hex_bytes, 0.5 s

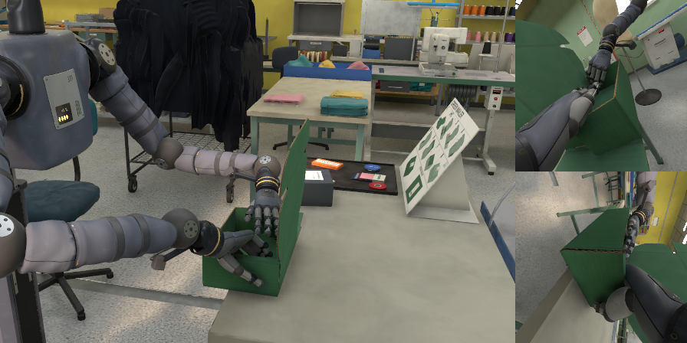R 14 560 902, 68 71 -15, 22 -1 97, 9, tips 11 33 124, 21 56 124, 4 57 125, -13 57 121, -27 57 109. L 14 581 1113, -9 88 -46, -9 45 89, 27, tips 51 -105 74, 26 -141 101, 4 -153 102, -18 -145 98, -40 -124 84. Base. Camera 591, 1 34 94, 100 -2 0

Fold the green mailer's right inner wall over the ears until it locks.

77D81279F7F581B81CFFF800800800800800800800800800800800800800800800800800800800800800B75800800800800800800800800800800800800800800800800800800
